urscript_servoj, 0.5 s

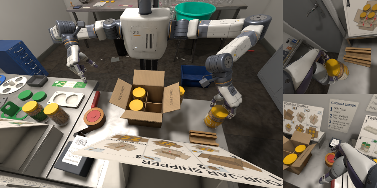R joints 79 77 -53 130 -94 67 -114, 462 -214 248, 5 50 -86, 100 -2 4, 72, tips 15 -13 123, 16 106 124, 6 44 74, -10 40 67, -21 39 60. L joints 123 69 -122 115 62 -84 91, 525 403 130, 0 1 -100, -70 -71 0, 41, tips 15 -8 125, 15 -85 126, 6 -44 67, -10 -41 60, -22 -41 54. Torso joints 547. Base. Camera 883 122 635, -63 -14 -76, -16 99 -5
servoj([1.3830, 1.3459, -0.9295, 2.2637, -1.6323, 1.1650, -1.9858]) # right
rq_move(63) # right
set_thumb([0.015, -0.013, 0.123]) # right
set_index([0.016, 0.106, 0.124]) # right
set_middle([0.006, 0.044, 0.074]) # right
set_ring([-0.010, 0.040, 0.067]) # right
set_little([-0.021, 0.039, 0.060]) # right
servoj([2.1449, 1.2043, -2.1341, 2.0012, 1.0904, -1.4667, 1.5881]) # left
rq_move(146) # left
set_thumb([0.015, -0.008, 0.125]) # left
set_index([0.015, -0.085, 0.126]) # left
set_middle([0.006, -0.044, 0.067]) # left
set_ring([-0.010, -0.041, 0.060]) # left
set_little([-0.022, -0.041, 0.054]) # left
set_torso([0.547])
set_base([0.000, 0.000, 0.0000])

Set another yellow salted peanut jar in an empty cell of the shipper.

servoj([1.3842, 1.3456, -0.9288, 2.2632, -1.6310, 1.1663, -1.9860]) # right
set_thumb([0.015, -0.012, 0.123]) # right
set_ring([-0.010, 0.040, 0.066]) # right
servoj([2.3208, 1.1567, -2.0462, 1.9144, 1.2651, -1.6223, 1.4397]) # left
rq_move(186) # left
set_thumb([0.016, -0.029, 0.122]) # left
set_index([0.017, -0.063, 0.123]) # left
set_middle([0.006, -0.045, 0.064]) # left
set_ring([-0.010, -0.043, 0.057]) # left
set_little([-0.022, -0.042, 0.052]) # left
set_base([0.000, 0.000, 0.0001])
